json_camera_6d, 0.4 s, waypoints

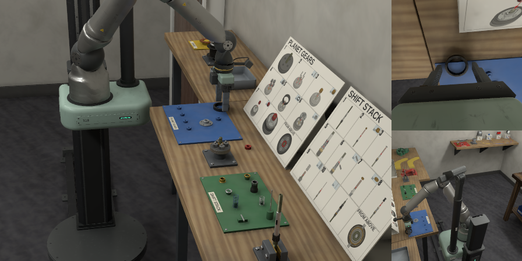R 92 -97 2064, -3 89 45, 23 45 -86, 74. Base. Camera 865, 3 -89 -45
{"arm": {"position": [0.092, -0.097, 2.064], "rotation": [0.972, -0.079, 0.219, 0.231, 0.449, -0.863], "gripper": 0.074}, "base": [0.000, 0.000, 0.000]}

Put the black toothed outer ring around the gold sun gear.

{"arm": {"position": [0.091, -0.093, 2.066], "rotation": [0.972, -0.080, 0.219, 0.232, 0.448, -0.864], "gripper": 0.034}, "base": [0.000, 0.000, 0.000]}
